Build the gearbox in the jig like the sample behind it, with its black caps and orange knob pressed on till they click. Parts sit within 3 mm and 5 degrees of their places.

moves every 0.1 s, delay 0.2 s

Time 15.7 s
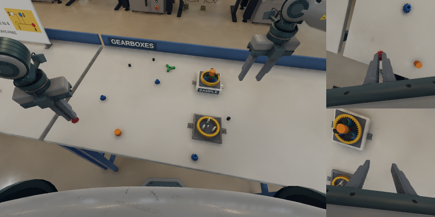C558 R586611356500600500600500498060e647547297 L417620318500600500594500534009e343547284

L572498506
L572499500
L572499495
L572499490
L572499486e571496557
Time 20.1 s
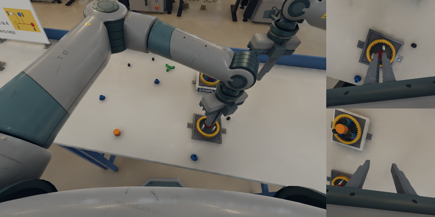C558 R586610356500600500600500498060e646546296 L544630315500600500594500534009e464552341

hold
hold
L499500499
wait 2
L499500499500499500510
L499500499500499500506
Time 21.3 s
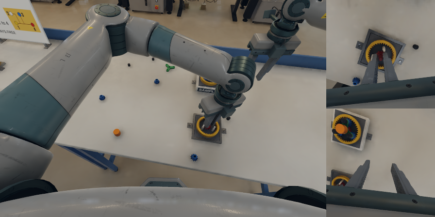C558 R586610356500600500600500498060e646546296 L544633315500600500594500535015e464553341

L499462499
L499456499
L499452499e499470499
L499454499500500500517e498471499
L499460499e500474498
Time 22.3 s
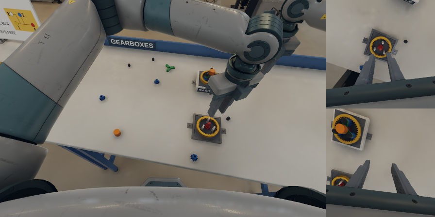C558 R586611356500600500600500498060e646546296 L544609315500600500594500535032e463538341

hold
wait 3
B499502497
B497509487
B494519472
B490529458
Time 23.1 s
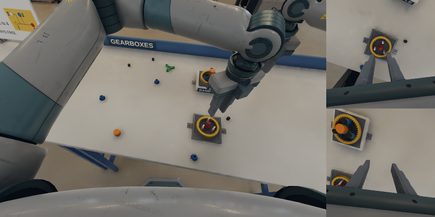C558 R586611356500600500600500498060e646546295 L544608315500600500594500535032e463537340

B488538446
B486544436
L498499499 B485549429
B485551426
B485552425
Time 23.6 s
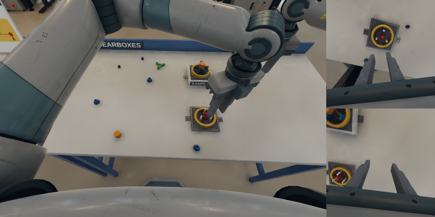C558 R585610356500600500600500498060e645546292 L544608315500600500594500535032e464537341

B486550427
B486546433
B488539442
B490531453
B492523466
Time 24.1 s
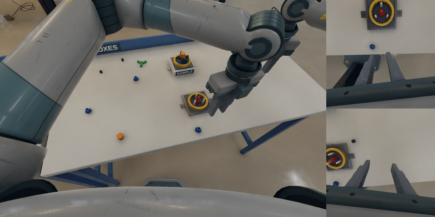C558 R586610356500600500600500498060e646546293 L544608315500600500594500535032e464538341

B495513481
hold
hold
hold
hold
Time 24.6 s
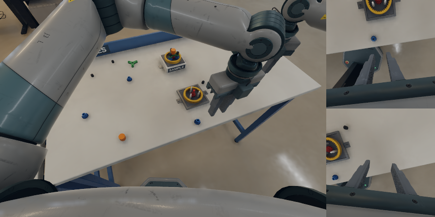C558 R586611356500600500600500498060e647546297 L544608315500600500594500535032e464538341

hold
hold
hold
hold
hold
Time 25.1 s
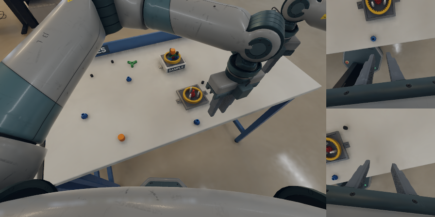C558 R586610356500600500600500498060e646546296 L544608315500600500594500535032e463537341

hold
hold
L490500505
L481502513
L468504523
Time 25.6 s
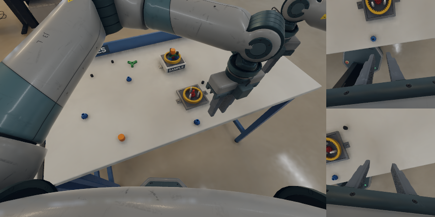C558 R586611356500600500600500498060e646546296 L544608315500600500594500535032e463537341

L459506530
L450507536
L446507539
L443507541
L443507542
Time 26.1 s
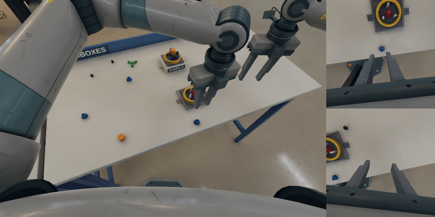C558 R586611356500600500600500498060e646546296 L529611327500600500594500535032e445540344

L442508542
L442508542
L442508542e444507493
L442508543e447506491
L442508543e449504489
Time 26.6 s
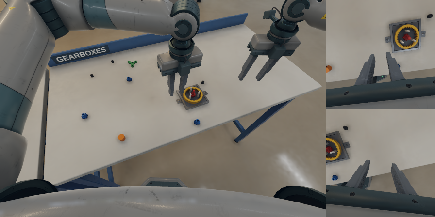C558 R586611356500600500600500498060e647546296 L507614343500600500594500535032e422543343

L441508543
L441508543
L442507543
L442508542
L442509542
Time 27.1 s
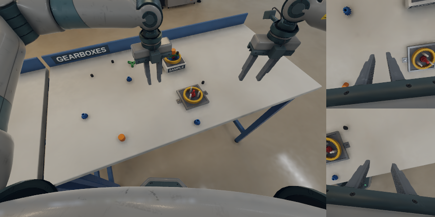C558 R586611356500600500600500498060e647546296 L485617360500600500594500535032e403545338

L442512542
L444516541e474508488
L450522537
L458527531
L468528523
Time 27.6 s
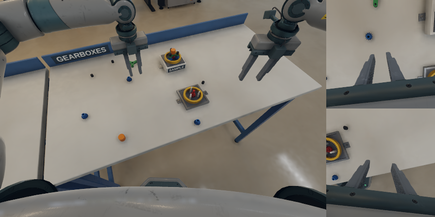C558 R586610356500600500600500498060e647546296 L465622375500600499594500535032e392548333

L478525515
L486517509501499500500
hold
hold
hold
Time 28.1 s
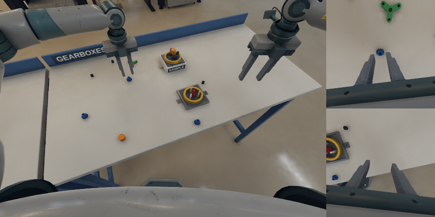C558 R586610356500600500600500498060e647546296 L454632383500600500594500535032e388553331

hold
L500507498
L501514498
L500519498
L500518499
L499513499
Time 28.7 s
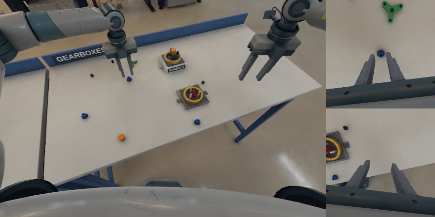C558 R586610356500600500600500498060e647546296 L454634383500600500593500536032e388555331

hold
hold
L500499499500500500468
L500499499
hold
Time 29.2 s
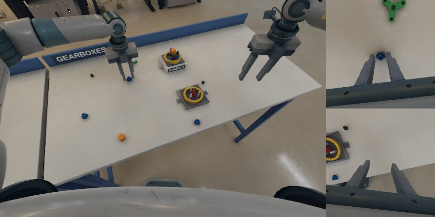C558 R586610356500600500600500498060e647546296 L454639383500600500593500536032e388557331

hold
hold
hold
L499488499
L500477499
L504461498e502480502
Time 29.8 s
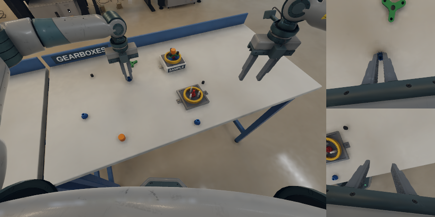C558 R586610356500600500600500498060e647546296 L455638383500600500593500536013e388557331

L510453495e505474504
L526454491
L541462486
L556476483
L564487480
